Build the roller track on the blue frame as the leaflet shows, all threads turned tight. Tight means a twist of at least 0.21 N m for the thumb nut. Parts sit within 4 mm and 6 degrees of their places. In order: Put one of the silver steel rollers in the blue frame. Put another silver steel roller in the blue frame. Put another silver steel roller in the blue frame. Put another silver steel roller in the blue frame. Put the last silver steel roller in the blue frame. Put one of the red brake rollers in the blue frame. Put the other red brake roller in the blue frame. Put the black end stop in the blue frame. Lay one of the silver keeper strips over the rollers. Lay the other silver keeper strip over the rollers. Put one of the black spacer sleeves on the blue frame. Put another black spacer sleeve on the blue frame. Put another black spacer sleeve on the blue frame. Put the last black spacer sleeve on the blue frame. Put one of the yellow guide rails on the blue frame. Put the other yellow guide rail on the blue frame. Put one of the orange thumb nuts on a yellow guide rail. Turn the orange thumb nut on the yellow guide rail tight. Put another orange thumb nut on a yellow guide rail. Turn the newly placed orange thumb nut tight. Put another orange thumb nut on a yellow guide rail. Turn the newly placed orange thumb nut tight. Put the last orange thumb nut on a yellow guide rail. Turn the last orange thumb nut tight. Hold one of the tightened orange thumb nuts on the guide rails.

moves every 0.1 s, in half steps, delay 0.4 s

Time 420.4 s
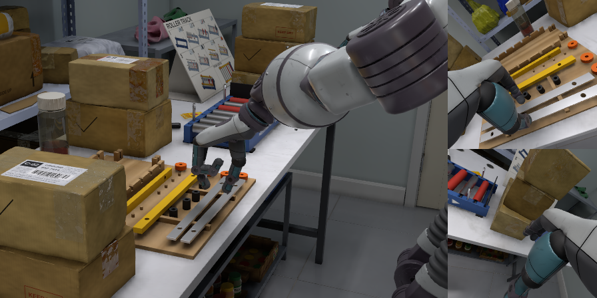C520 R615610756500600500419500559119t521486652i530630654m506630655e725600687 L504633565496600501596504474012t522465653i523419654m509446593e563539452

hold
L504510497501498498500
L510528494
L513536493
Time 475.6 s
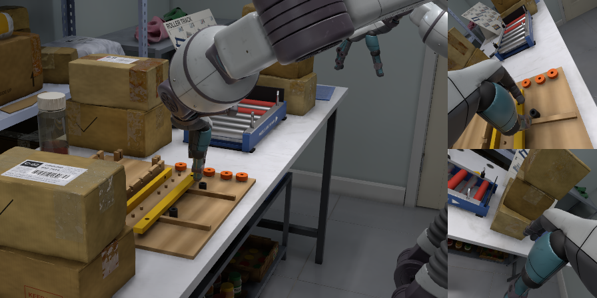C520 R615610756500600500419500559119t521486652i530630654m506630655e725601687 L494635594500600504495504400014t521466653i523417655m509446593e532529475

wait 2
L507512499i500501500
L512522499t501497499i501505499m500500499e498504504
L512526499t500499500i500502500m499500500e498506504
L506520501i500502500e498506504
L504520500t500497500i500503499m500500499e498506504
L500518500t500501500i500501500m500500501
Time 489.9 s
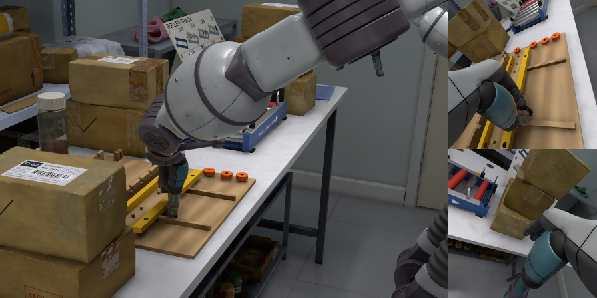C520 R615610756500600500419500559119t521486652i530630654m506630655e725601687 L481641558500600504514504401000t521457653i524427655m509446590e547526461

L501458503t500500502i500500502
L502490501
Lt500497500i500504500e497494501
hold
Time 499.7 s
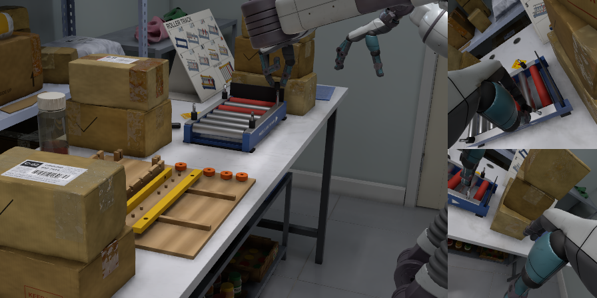C520 R615610756500600500419500559119t521486652i530630654m506630655e725600687 L549617733511599495596488476004t522459653i524425655m509444578e532554619

L501522498t500498500i500502500m500500503e501508498
L500528500m500501504e509526496
L500532500i500503499m500501504e518544491
L500536500t501496499i501504499m500501503e519540494
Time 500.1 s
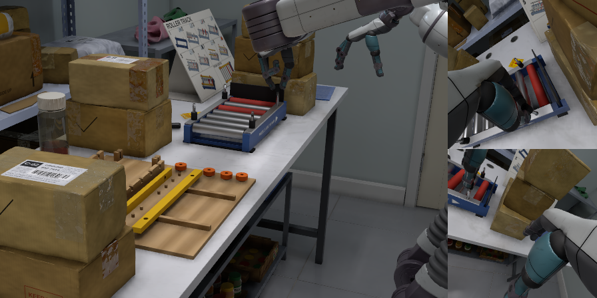C520 R615610756500600500419500559119t521486652i530630654m506630655e725600687 L549619734512599495596487476002t522458653i524427654m509444578e533555619

L500534500t501495499
L500530500t501496499
L500522500t500497499
L500512500t500498499
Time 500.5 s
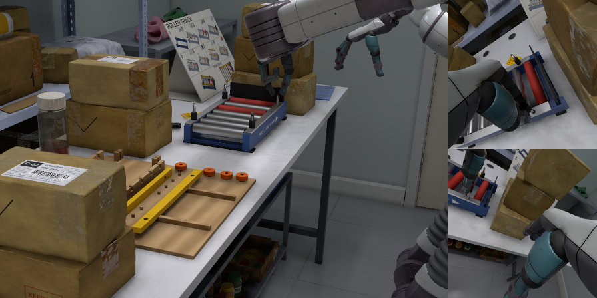C520 R615610756500600500419500559119t521486652i530630654m506630655e725601687 L549625734513599495596486476002t521459653i524427655m509445582e535562618

Lm500500501
hold
hold
Lt500500501
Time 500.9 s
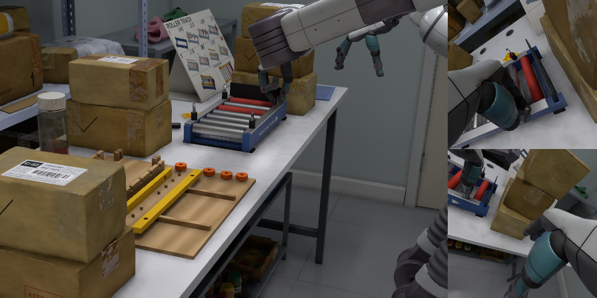C520 R615610756500600500419500559119t521486652i530630654m506630655e725600687 L549630734513599496596487476000t522456652i525430654m509446584e536564618

Lt500501500m500500499
Li500499500
hold
Lt500501500i500498500
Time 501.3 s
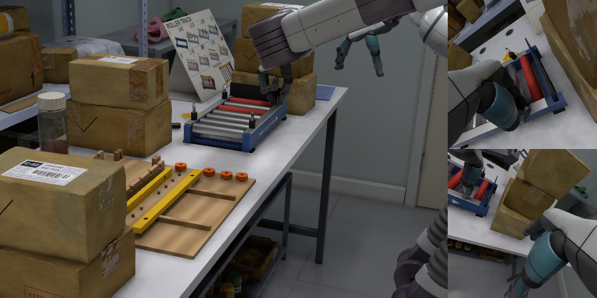C520 R615610756500600500419500559119t521486652i530630654m506630655e725600687 L549631734513599496596487476000t522455652i525430654m509446584e537564618

Lt500502500i500498500
Lt500506500i499493500m500500502
Lt500508501i498491501m500499504
Lt500507501i498492501m500499505
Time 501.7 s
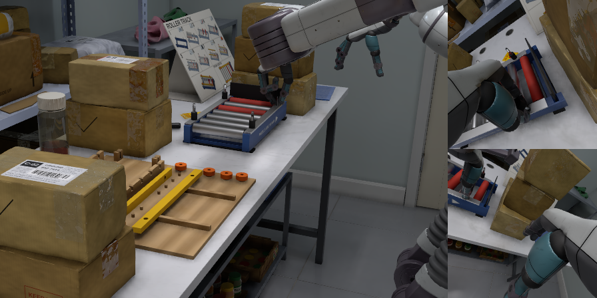C520 R615610756500600500419500559119t521486652i530630654m506630655e725600687 L549631734513599496596487476000t522456652i525429654m509446584e537564618

Lt500505501i499495501m499499504
hold
Lm500500503
hold
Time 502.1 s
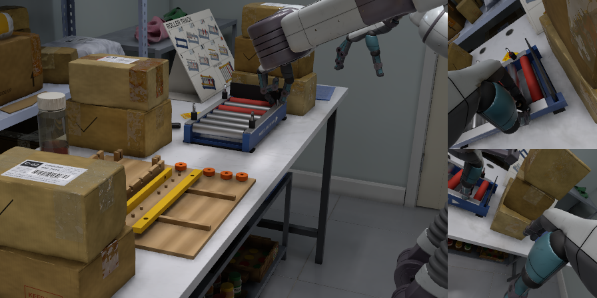C520 R615610756500600500419500559119t521486652i530630654m506630655e725600687 L549631734513599496596487476009t522462653i524421655m509445586e537564618

Lm500500502
L500490500m500500502
L500472500
L495448493m500501502
L489428481e471468486
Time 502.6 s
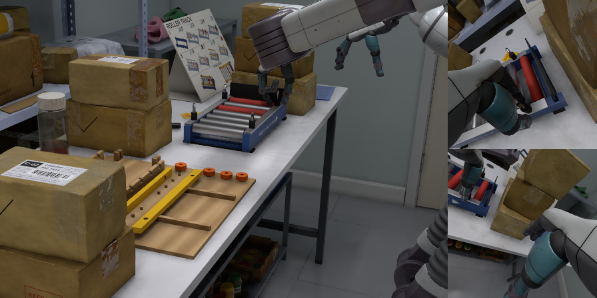C520 R615610756500600500419500559119t521486652i530630654m506630655e725600687 L549631734513599496596487476014t521466653i523418655m509445591e537564618

L481428457e457468465
L469446428499500502500e449480438
L460472406499500502500i500499500e445494414
L456490397501500503500e449500402
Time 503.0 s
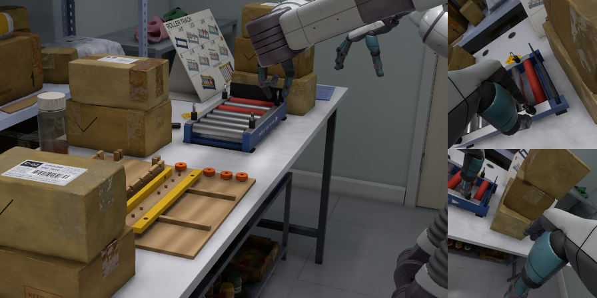C520 R615610757500600500419500559119t521486652i530630654m506630655e725601687 L549623733512599496596487476014t521466653i523418655m509445593e535563618

L453502393e454504396
L456508392499500502500e460504394
L455506394499500502500e462500393
L455506394499500502500e467498393
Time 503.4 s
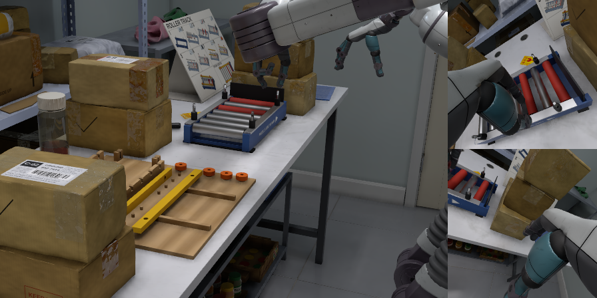C520 R615610756500600500419500559119t521486652i530630654m506630655e725601687 L541614716510599497596489476014t521466653i523418655m509446593e523558601

L453506393499500502500e472496392
L455506394499498502500e477494390
L455504394501498503500e483490388
L457506395501500503500e488488386
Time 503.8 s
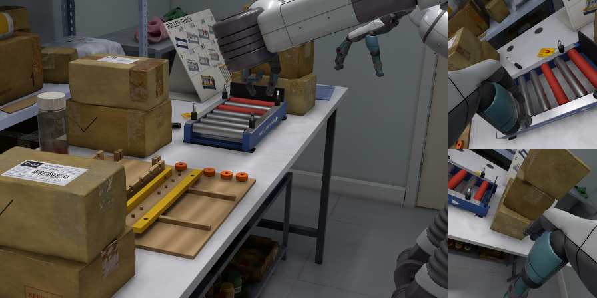C520 R615610756500600500419500559119t521486652i530630654m506630655e725601687 L532615695509600498597491476014t521466653i523417655m509446593e515558579

L457506395500500504500e493486386
L454506396e499484387
L455508394499500502500e504484386
L455506394501500503500e510482384
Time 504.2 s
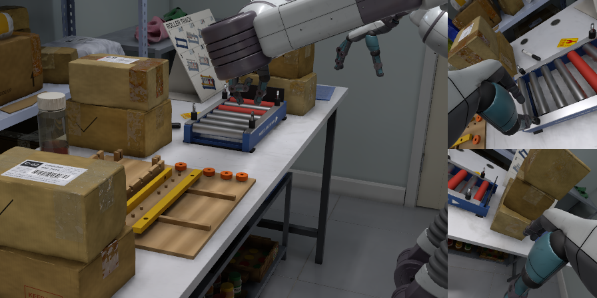C520 R615610756500600500419500559119t521486652i530630654m506630655e725601687 L523616673506600498597493476014t521466653i523417655m509446593e511557556

L457506395500500504500e516480385
L457504395e521476387
L457504395501498503500e528474388
L455506394501498503500e532474388
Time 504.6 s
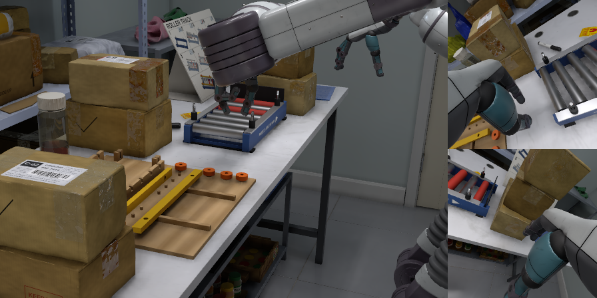C520 R615610756500600500419500559119t521486652i530630654m506630655e725601687 L514617654504600499597495476014t521466653i523417655m509446593e511554538

L456506397501500503500e537474391
L454506396501500503500e543472394
L457506395501500503500e547470398
L457504395501500503500e550468402
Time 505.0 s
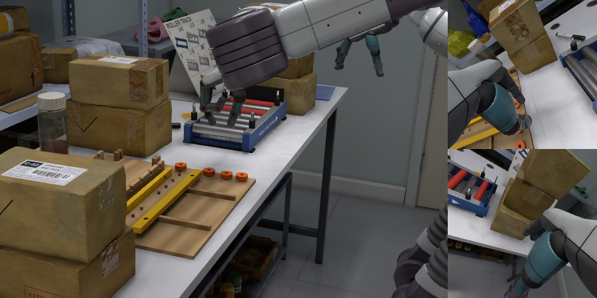C520 R615610756500600500419500559119t521486652i530630654m506630655e725600687 L505618633502600499597498477014t521466653i523417655m509446593e515550515

L457504395501500503500e553468408
L455506394501498503500e558468413
L455506394501498503500e560466418
L455508394501500503500e559468424
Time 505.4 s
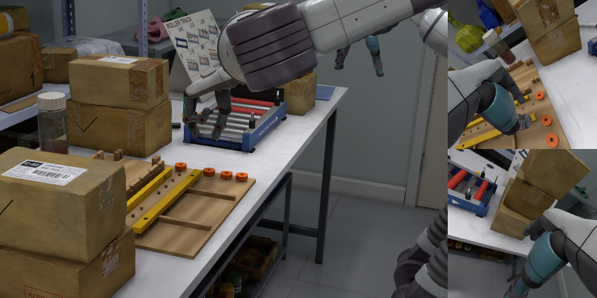C520 R615610756500600500419500559119t521486652i530630654m506630655e725601687 L496619612500600500597500476014t521466653i523417655m509446593e524544493

L459522403501500503500e554478438
L463542414501500503500e546490454
L472556436e530500472
L485560463e513512491
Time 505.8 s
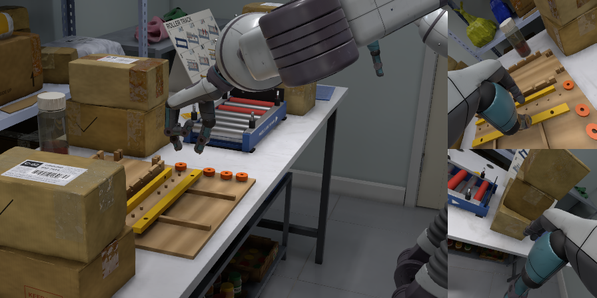C520 R615610756500600500419500559119t521486652i530630654m506630655e725600687 L486620590498600500597502477014t521466653i523417655m509446593e535537475

L495544488e504518502
L498520499e498508504
hold
hold
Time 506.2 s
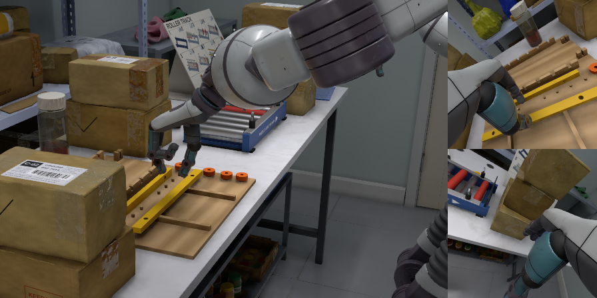C520 R615611756500600500419500559119t521486652i530630654m506630655e725600687 L480629575497600501597503477014t521466653i523417655m509446593e544535465

L500498500
hold
L500504500
L497518496
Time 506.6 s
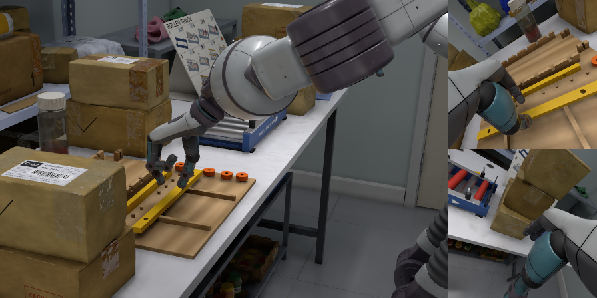C520 R615610756500600500419500559119t521486652i530630654m506630655e725601687 L479633574496600501597504477014t521466653i523417655m509446593e544536465

L494534495502500501500
L494538495
L497530496
L499524497
L500520500
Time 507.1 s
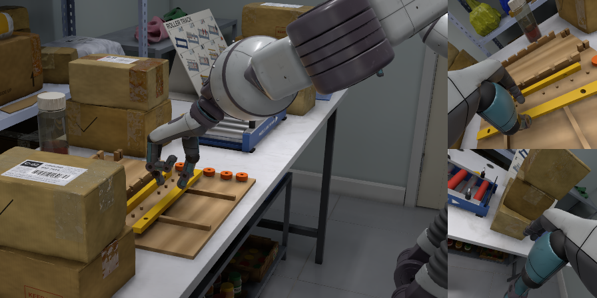C520 R615610756500600500419500559119t521486652i530630654m506630655e725601687 L479636574497600501597504477014t521466653i523417655m509446593e544538465

L500512500
hold
hold
hold
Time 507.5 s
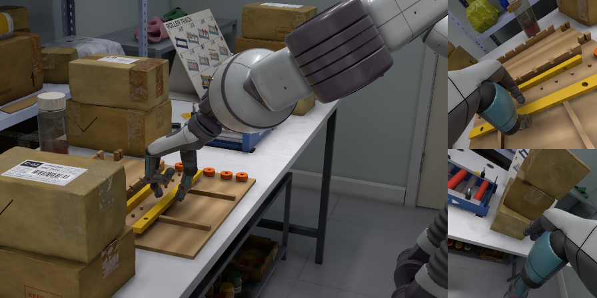C520 R615610756500600500419500559119t521486652i530630654m506630655e725601687 L478641573496600502597504477014t521466653i523417655m509446593e544540466

Lt500496500i500505500
Lt500495500i500506500
Lt500495500i501507500
Lt500495500i501507500
Lt500495500i501504500
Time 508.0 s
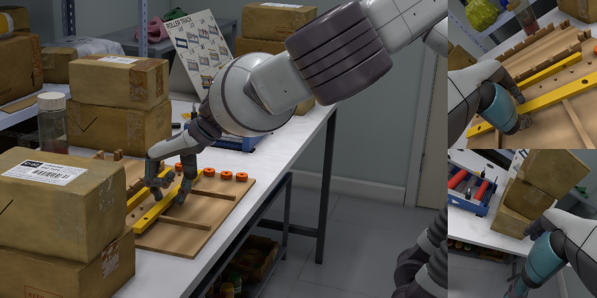C520 R615610756500600500419500559119t521486652i530630654m506630655e725601687 L478643573496600502597504477014t521466653i523418655m509446593e544541466

Lt500497499i500504499m500500499
Lt500494498i501507497m500500497
Lt501491497i502510496m500501496
L499494502m500501496
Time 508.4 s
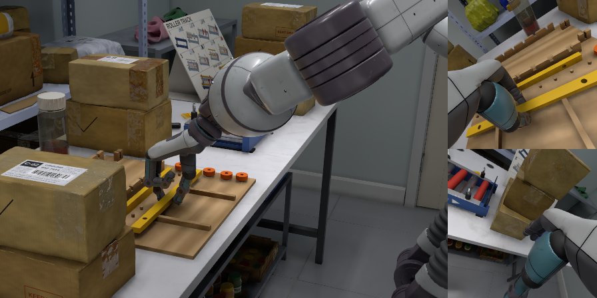C520 R615610756500600500419500559119t521486652i530630654m506630655e725601687 L478643573496600502597504477006t522461654i524424656m509446593e544541466

L499480502t501490497i502510497m500500496
L500466500i501510498m500500496
L500460500m500500496e502476492
L500448500
L499430502i501510497m500500496
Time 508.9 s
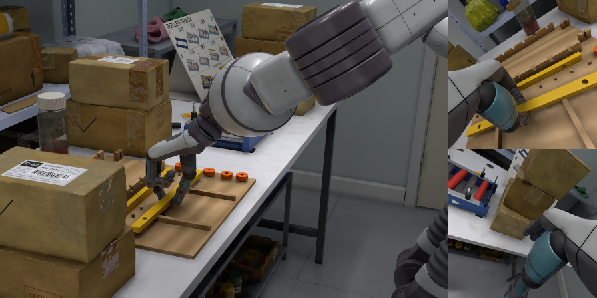C520 R615610756500600500419500559119t521486652i530630654m506630655e725601687 L478642573496600502597504477005t522461653i525425655m509447589e544540466

L504414511
L504400527m500500496
L508412556e470478519
L509442588m500499497e444494548
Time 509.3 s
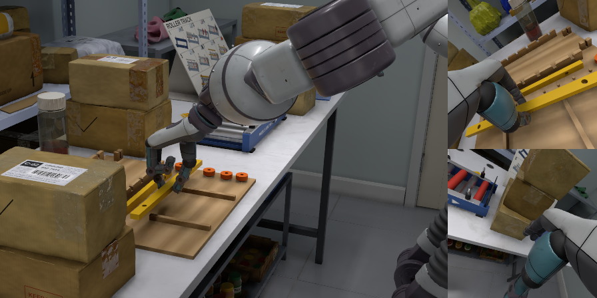C520 R615610756500600500419500559119t521486652i530630654m506630655e725600687 L478634573496600502597505477005t522461653i524425655m509446585e545537465

L511472611498502499500
L511486620
L515498620
L515496620e432528598
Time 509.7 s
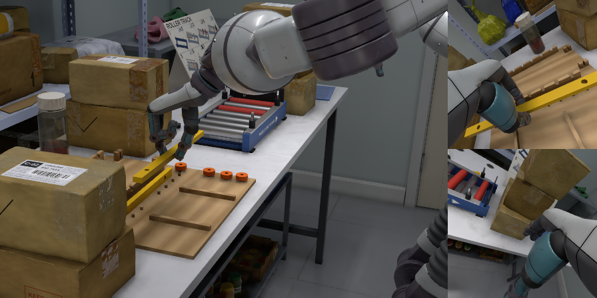C520 R615610756500600500419500559119t521486652i530630654m506630655e725600687 L479616578496600502597505477005t522461653i524426655m509446581e544531464

L516496618e436522604
L514496619e441522607
L515500620500502500500e449526609
L515496620e455524612
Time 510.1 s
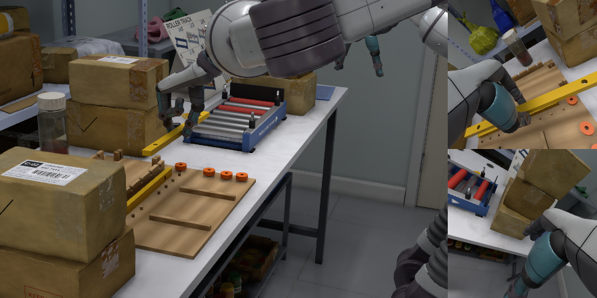C520 R615610756500600500419500559119t521486652i530630654m506630655e725601687 L482613604496600501597504476005t522461653i524426655m509445579e526538486

L514494619e460520614
L514498617e465518617
L516498618e470516617
L516496618e476514618
